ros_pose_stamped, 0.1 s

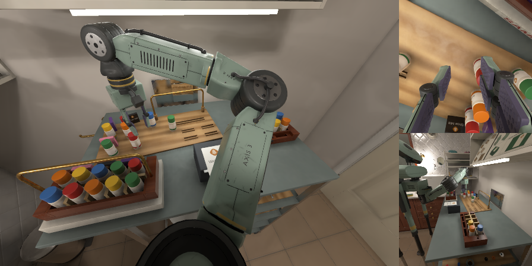R 624 148 119, 0 0 -100, -58 82 0, 39. Base. Head -8 43. Camera 238 -11 420, 72 -10 -68, -13 -99 0
pose: {position: {x: 0.6242, y: 0.1485, z: 0.1195}, orientation: {x: -0.303, y: 0.953, z: 0.000, w: 0.002}}
gripper: {position: 0.0391}
base: {forward: 0.0000, left: 0.0000, turn_left: 0.000}
head: {pan: -0.134, tilt: 0.752}

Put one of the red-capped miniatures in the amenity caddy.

pose: {position: {x: 0.6240, y: 0.1815, z: 0.1168}, orientation: {x: -0.297, y: 0.955, z: -0.002, w: 0.002}}
base: {forward: 0.0000, left: -0.0001, turn_left: 0.000}
